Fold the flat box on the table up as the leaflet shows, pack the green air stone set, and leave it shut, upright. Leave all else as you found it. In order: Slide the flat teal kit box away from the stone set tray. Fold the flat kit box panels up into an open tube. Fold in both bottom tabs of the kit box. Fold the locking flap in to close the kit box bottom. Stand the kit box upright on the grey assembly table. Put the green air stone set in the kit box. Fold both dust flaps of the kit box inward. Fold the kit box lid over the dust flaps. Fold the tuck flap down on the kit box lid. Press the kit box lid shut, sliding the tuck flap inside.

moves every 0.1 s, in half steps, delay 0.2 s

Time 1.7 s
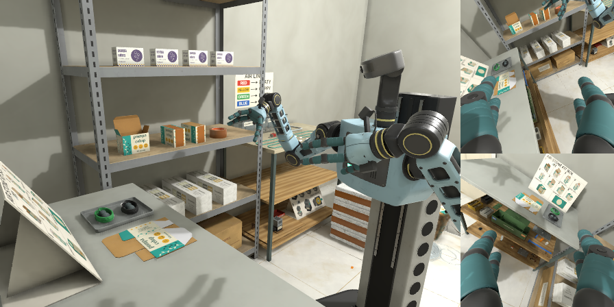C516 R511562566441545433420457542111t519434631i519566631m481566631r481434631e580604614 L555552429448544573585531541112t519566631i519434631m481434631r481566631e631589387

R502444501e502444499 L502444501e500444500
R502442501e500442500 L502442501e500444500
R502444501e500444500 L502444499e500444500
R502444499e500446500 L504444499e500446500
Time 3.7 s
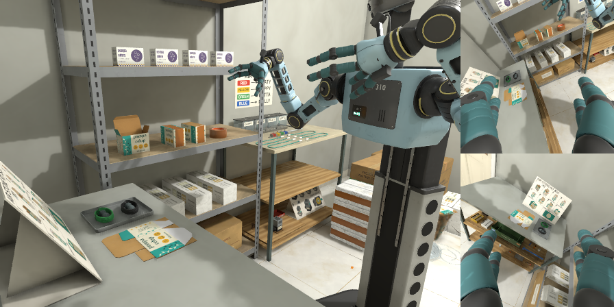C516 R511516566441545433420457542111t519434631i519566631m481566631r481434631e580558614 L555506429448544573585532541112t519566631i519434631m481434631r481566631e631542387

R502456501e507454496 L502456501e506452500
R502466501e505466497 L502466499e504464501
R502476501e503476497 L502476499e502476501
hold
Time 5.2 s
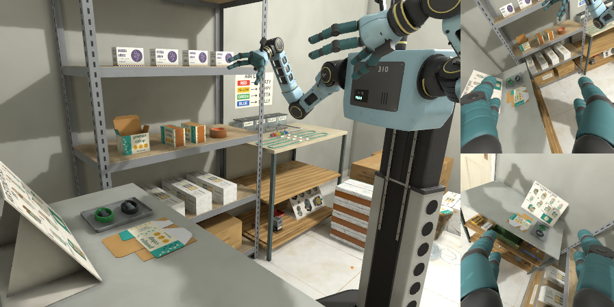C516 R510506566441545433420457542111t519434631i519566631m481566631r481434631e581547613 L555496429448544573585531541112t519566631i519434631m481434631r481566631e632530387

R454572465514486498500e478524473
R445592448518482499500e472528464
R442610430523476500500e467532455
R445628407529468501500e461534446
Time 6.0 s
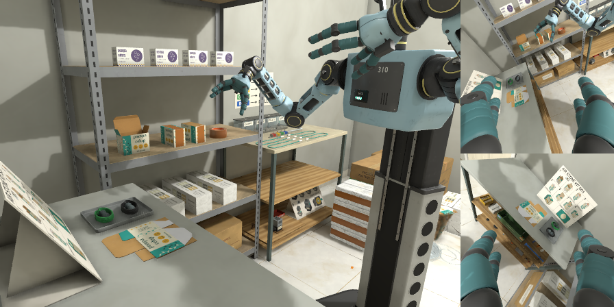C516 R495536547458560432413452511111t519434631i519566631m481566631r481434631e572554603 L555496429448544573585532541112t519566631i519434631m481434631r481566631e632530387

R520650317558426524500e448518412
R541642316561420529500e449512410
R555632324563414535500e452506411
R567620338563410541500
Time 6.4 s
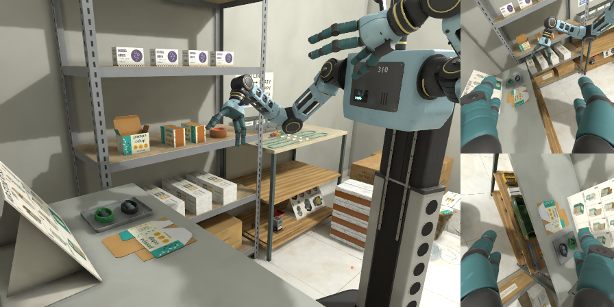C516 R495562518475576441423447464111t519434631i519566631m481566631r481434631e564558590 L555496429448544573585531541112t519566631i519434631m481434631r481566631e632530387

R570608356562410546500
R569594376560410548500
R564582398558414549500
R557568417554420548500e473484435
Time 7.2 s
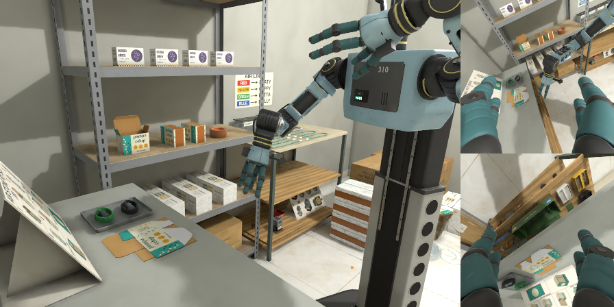C516 R512593480472593476509478403111t519434631i519566631m481566631r481434631e552557564 L555496428448544573585531541112t519566631i519434631m481434631r481566631e632530387

R511514487517476516500
hold
hold
hold
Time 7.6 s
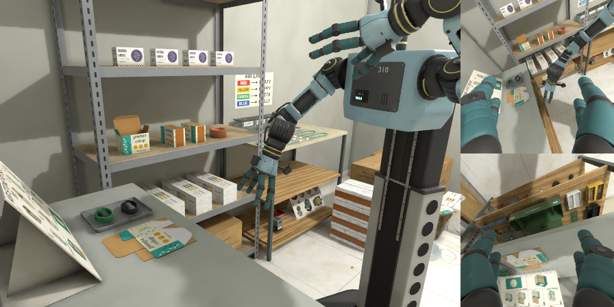C516 R516598475461591484536499407111t519434631i519566631m481566631r481434631e550555559 L555496428448544573585532541112t519566631i519434631m481434631r481566631e632530387

hold
hold
hold
R503498505
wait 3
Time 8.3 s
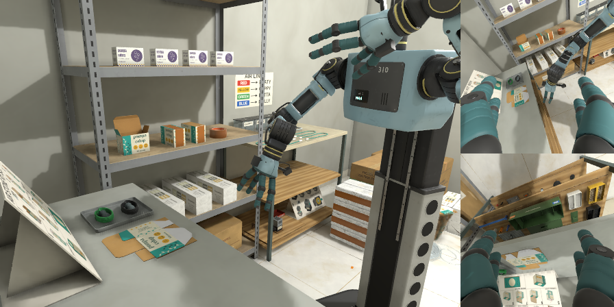C516 R516598475461591485536500407111t519434631i519566631m481566631r481434631e550555559 L555496428448544573585531541112t519566631i519434631m481434631r481566631e632530387

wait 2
L503498510507500496500
L502496522522500488500e501506502
L501492537540502479500e502514506
L501488549561504465500e500520508
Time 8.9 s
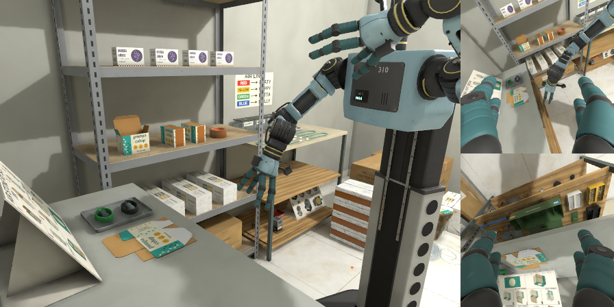C516 R516598475461591485536500407111t519434631i519566631m481566631r481434631e550555559 L555496429449543574586530542112t519566631i519434631m481434631r481566631e632531387

L501480558582506450500e502532514
L501472560602508432500e503540518
L497462552620512413500e508548521
L491456536637520392500e511554526
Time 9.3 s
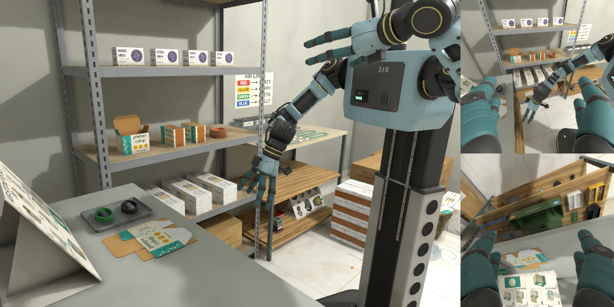C516 R516598475461591485536500407111t519434631i519566631m481566631r481434631e550555559 L555493437457524587589496545112t519566631i519434631m481434631r481566631e633533388

L477454508654528371500e516560531
L457464476670540352500e522564538
L431490442682554336500
L405536413696568325500
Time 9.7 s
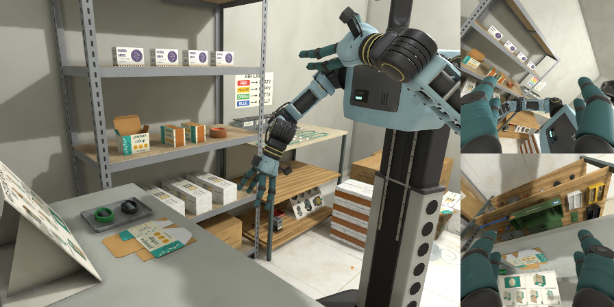C516 R516598475461591485536500407111t519434631i519566631m481566631r481434631e550555559 L554486442467482593572432512112t519566631i519434631m481434631r481566631e634541392

L386596396709582321500
L376670396726592321500
L382744419742594325500
L404814463755590328500
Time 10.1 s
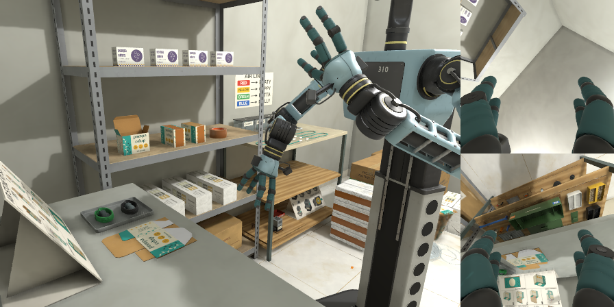C516 R516598475461591485536500407111t519434631i519566631m481566631r481434631e550555559 L538490427444433550472459413112t519566631i519434631m481434631r481566631e640551399

L442870522754574326500
L484880574709550327500
L519836596617536337500e523510517
L542762582516544365500e492492486
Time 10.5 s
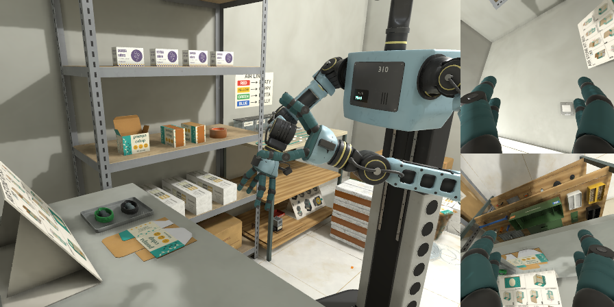C516 R516598475461591485536500407111t519434631i519566631m481566631r481434631e550555559 L521541420404474512472595486112t519566631i519434631m481434631r481566631e649560408

L559690551448566398500e469476463
L573638520423586425500e460464450
R501498502 L586598498421598444500e459456447
L593566486435600457500e463456452
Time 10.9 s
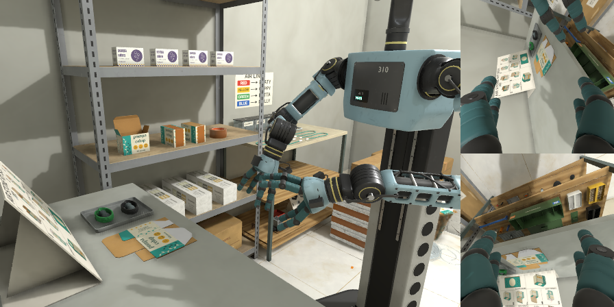C516 R516598475461591485536500407111t519434631i519566631m481566631r481434631e550555559 L526583432412535530539592507112t519566631i519434631m481434631r481566631e651561408

L596542481450594466500e467458459
L589522477464586472500
L577508478474574480500
L562500477483560484500
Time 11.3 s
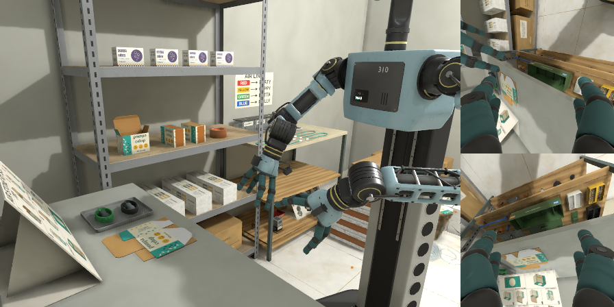C516 R516598475461591485536500407111t519434631i519566631m481566631r481434631e550555559 L543599432452573549548568445112t519566631i519434631m481434631r481566631e646554401

L545494482489544490500
L528494489494528493500
hold
hold
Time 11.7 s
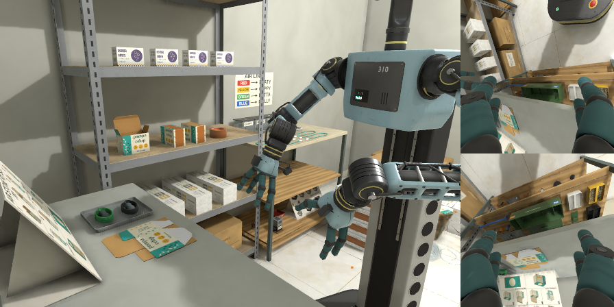C516 R516598475461591485536500407111t519434631i519566631m481566631r481434631e550555559 L554599429476581553533558426112t519566631i519434631m481434631r481566631e644549397

L502498499
hold
hold
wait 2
L501498504
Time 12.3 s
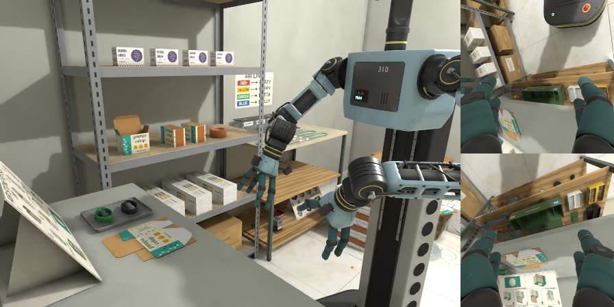C516 R516598475461591485536500407111t519434631i519566631m481566631r481434631e550555559 L555599428479582553530557424112t519566631i519434631m481434631r481566631e643548396

hold
L503496503
hold
L502498501
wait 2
B501499501
B504495504
B511488508
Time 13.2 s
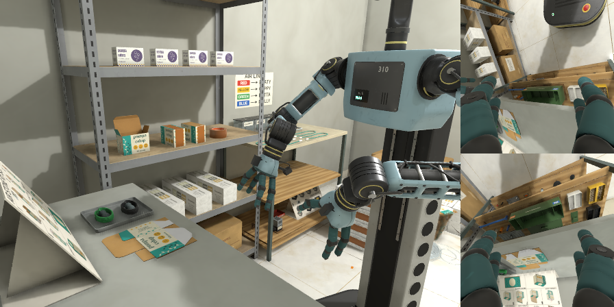C516 R516598475461591485536500407111t519434631i519566631m481566631r481434631e550555559 L555599428479582553530557424112t519566631i519434631m481434631r481566631e643548396

B518480514
B525472520
B531465525
B537459529
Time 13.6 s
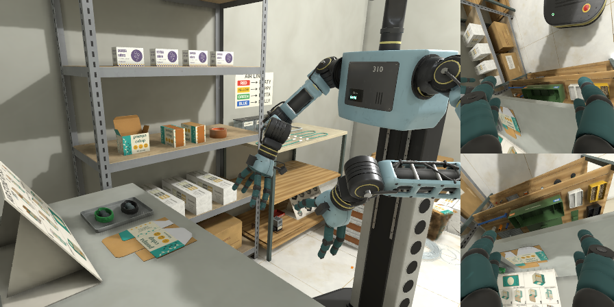C516 R511598475461591484539500408111t519434631i519566631m481566631r481434631e544555560 L551599429477582553532558425112t519566631i519434631m481434631r481566631e640549399

B541455532
B544452535
B547449537
B548448538
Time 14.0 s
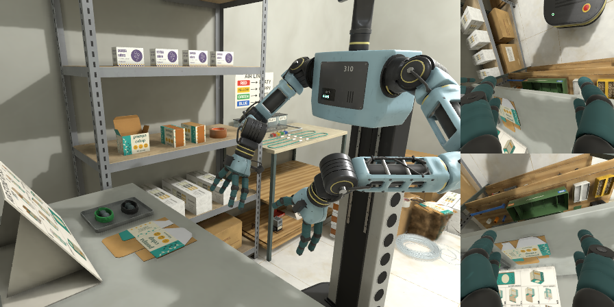C516 R493598475463591480547500412111t519434631i519566631m481566631r481434631e520555562 L537599432473582551539557428112t519566631i519434631m481434631r481566631e629549409

B548448538
B547449537
B545451535
L502498501 B541455532
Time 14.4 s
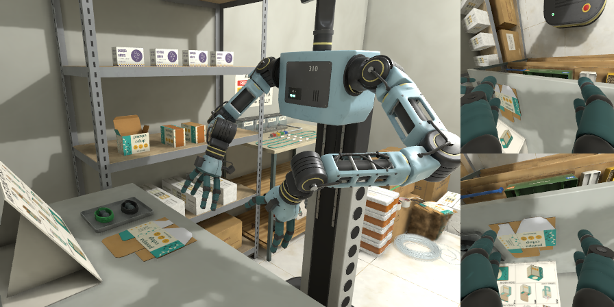C516 R471598471465591476556500417111t519434631i519566631m481566631r481434631e489555561 L519599434468582547547557433112t519566631i519434631m481434631r481566631e615548421

B536460529
B531465525
B525472520
B519479515
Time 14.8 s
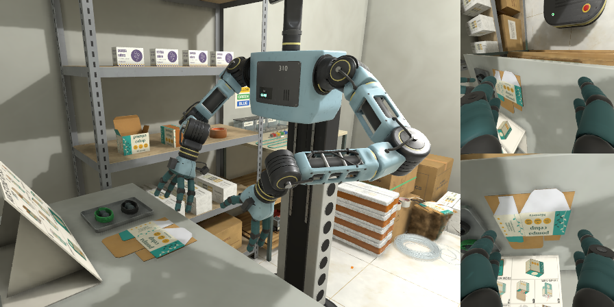C516 R454598467468591474563500422111t519434631i519566631m481566631r481434631e462555557 L506599434464582544552557437112t519566631i519434631m481434631r481566631e600548430

B511487509
hold
hold
hold
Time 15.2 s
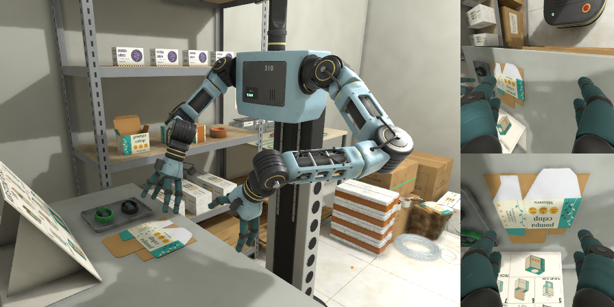C516 R445598464469591472566500425111t519434631i519566631m481566631r481434631e449555555 L498599433462582543555557439112t519566631i519434631m481434631r481566631e593548434

hold
hold
hold
hold
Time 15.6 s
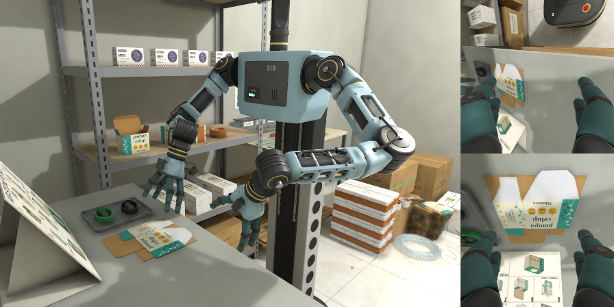C516 R447598464469591472566500425111t519434631i519566631m481566631r481434631e449555555 L500599433461582543555558439112t519566631i519434631m481434631r481566631e593548434

hold
R501500502 Lt500499500i500501500m500501500r500499500
R490510492498496501500 L497502505t500488500i500512500m500512500r500488500
R474522480499492502500 L491506506
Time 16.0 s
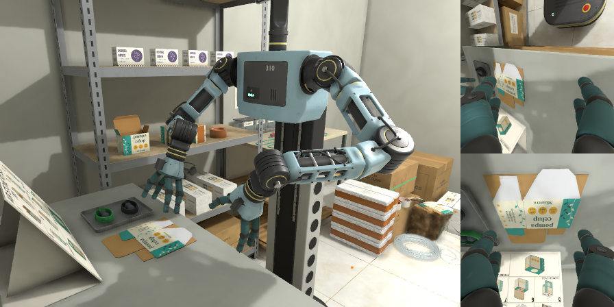C516 R446598464469591472566500425111t519434631i519566631m481566631r481434631e449555555 L499599433462582543555557439112t519566631i519434631m481434631r481566631e593548434

R455540464495486503500 L487508507t500489500i500511500m500511500r500489500
R442552451493482506500 L487510507t500489499i500511499m500511499r500490499
R432562445493480506500 L489510507t500489500i500511500m500511500r500489500
R429564442491478506500 L490510509t500489500i500511500m500511500r500489500
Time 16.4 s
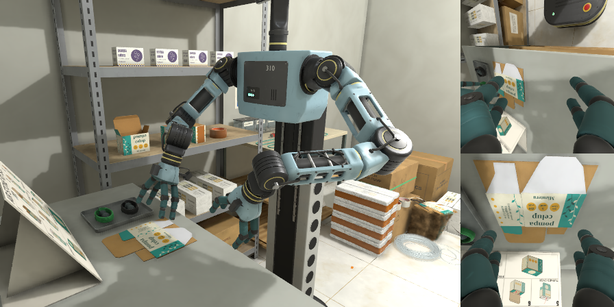C516 R443601461469590471569500428111t519434631i519566631m481566631r481434631e449554553 L498600434462582543555558439093t519554631i519445631m481445631r481555631e592549434

R427566443491478506500 L490508509t500488500i500512500m500512500r500488500
R430564444491478506500 L488508509t500488500i500511500m500511500r500489500
R449554462493484506500 L487508507t500488500i500511500m500511500r500489500
R472542478495490505500 L489510507t500488500i500512500m500512500r500488500
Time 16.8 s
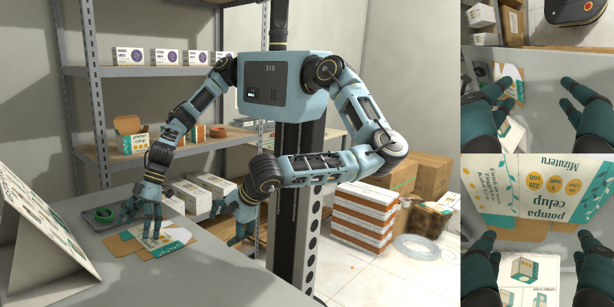C516 R430614450471588463578500437111t519434631i519566631m481566631r481434631e451553547 L496602435462582543555557439063t519539631i519459631m481459631r481541631e590550435

R490530494 L490510509t500488500i500512500m500512500r500488500
R498520501 L490508509t500488500i500512500m500512500r500488500
R501510504 L492506508t500488500i500513500m500513500r500487500
R501504504 Lt500494500i500513500m500513500r500487500
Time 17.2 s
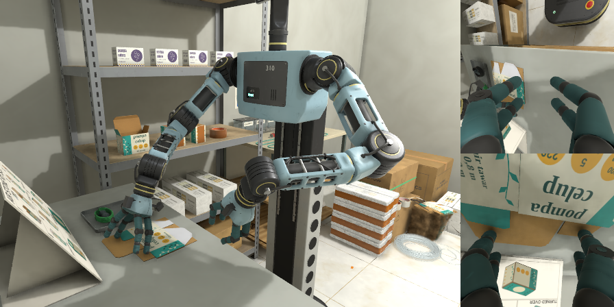C516 R425621445471587460581500442111t519434631i519566631m481566631r481434631e454551541 L494604436462582543555557439036t519524631i519472631m481472631r481528631e588552435

Lt500494500i500508500m500508500r500492500
Lt500496500i500506500m500506500r500494500
Lt500496499i500505498m500505498r500495498
Lt500490496i500515494m500515494r500485494
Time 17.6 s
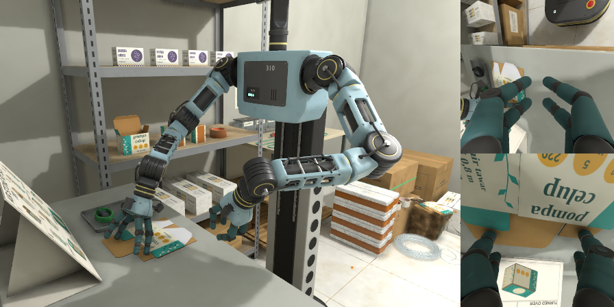C516 R425621446471586459581500442111t518434631i519566631m481566631r481434631e454552541 L493604436462582543555557439015t519515631i519484631m481484631r481516632e587552435

R503504505 L499502502t500499500i500502500m500502500r500498500
R506502509 L495508505t500502501
R521502515 L492514508
R542502524 L488518511i500497501m500497501
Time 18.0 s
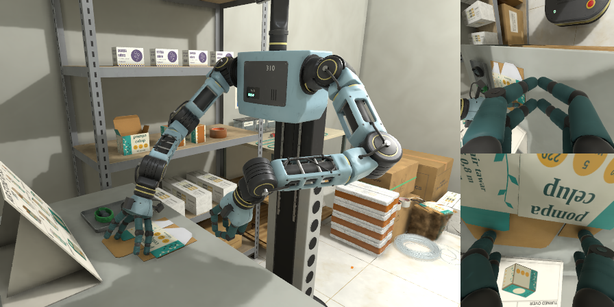C516 R425621446471586459581500442111t518434631i519566631m481566631r481434631e454552541 L493604436462582543555557439000t519509630i519492629m481492629r481508629e587552435

R561502529 L489520513
R574502530 L489520513
R580502529 L489520513
R582504528t501501500 L488520511
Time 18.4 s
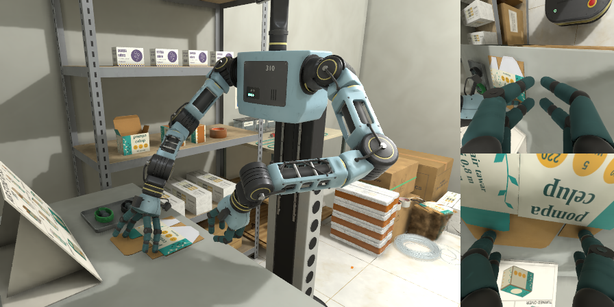C516 R432621449471586459581500442111t518434631i519566631m481566631r481434631e454554545 L491608438462582543555558439007t519512631i519488631m481488631r481511631e585554436

R576504528 L488520511
R562504523 L488520511
R544504517 L490516511498500501500
R526502512
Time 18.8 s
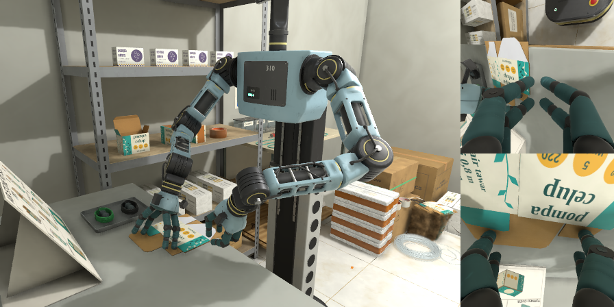C516 R444621453471586459581500442111t519434631i519566631m481566631r481434631e455558550 L489611439462582543555558439008t519512631i519488631m481488631r481511631e583555437

hold
Rt501501501
Ri500499501
hold
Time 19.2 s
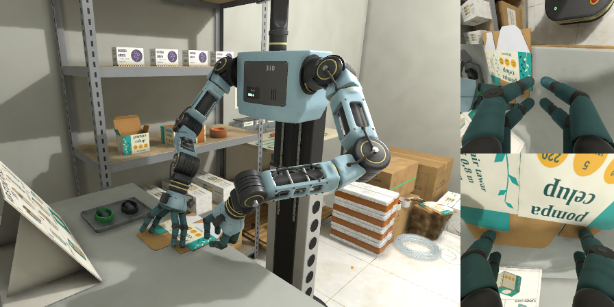C516 R448621455471586459581500442111t519434631i519566631m481566631r481434631e456559552 L488613440462582542555557439008t519512631i519488631m481488631r481511631e582556438

hold
R501494502i500499500 L499500504
R501482502499500498500 L496504507
R502468499499500490500 L493508512
R505458497498500478500t499500500 L491510515
R508462492500502461500i500501500 L490512517
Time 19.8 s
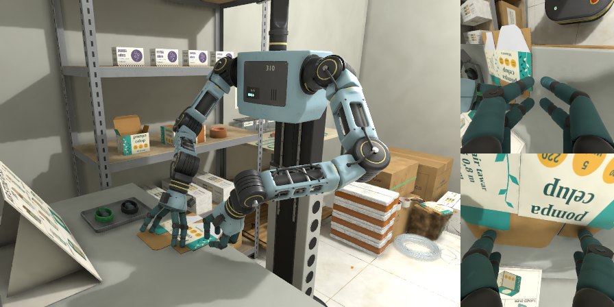C516 R449621455471587459581500442111t519434631i519566631m481566631r481434631e456559552 L488613440462582542555557439008t519512631i519488631m481488631r481511631e582556438

R512472489498504447500 L490512517
R515480486498504438500 L490512515
R516482483497504435500 L490512515
R516482483497504435500 L490514515
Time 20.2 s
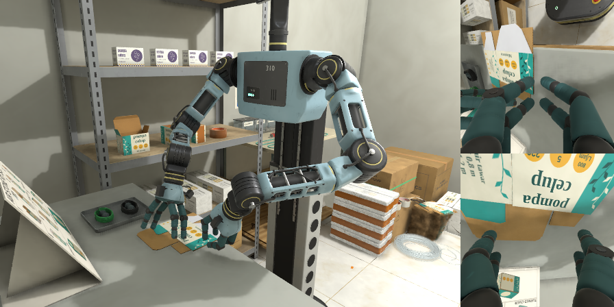C516 R450615453486590459580485441111t519434631i519566631m481566631r481434631e454558552 L486615442462582542555557439008t519512631i519488631m481488631r481511631e580558439

R515484486497504435500 L492514517
R515490488497502441500 L492514517
R512498489498502451500 L490512517
R509508494498502468500 L490512517
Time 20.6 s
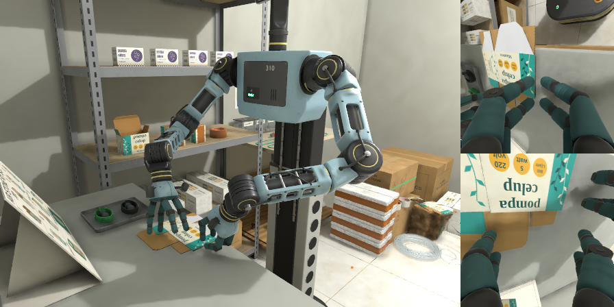C516 R453613451515590459569461440111t518434631i519566631m481566631r481434631e454556549 L485617444462582542555557439008t519512631i519488631m481488631r481511631e579559440

R505512497 L490512515
R502514501 L493512514
R501510502 L495508512
R501506504
